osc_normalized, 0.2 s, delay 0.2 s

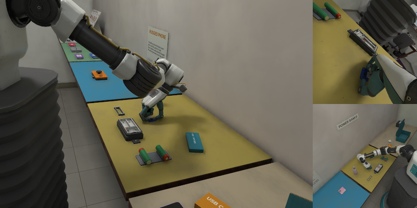R 268 -481 881, 0 0 -100, -52 85 0, 21, tips 17 22 106, 17 73 107, 6 43 68, -10 41 61, -21 40 55. Base. Camera -732 -509 1381, 92 1 -39, 4 -100 6

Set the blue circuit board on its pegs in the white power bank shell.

[0.002, -0.003, 0.048, 0.000, 0.000, 0.000, 0.88, -0.002, 0.006, 0.004, 0.000, 0.000, 0.000, 0.000, 0.000, -0.012, 0.001, 0.006, -0.016, -0.001, 0.008, -0.013, 0.000, 0.000, 0.000]
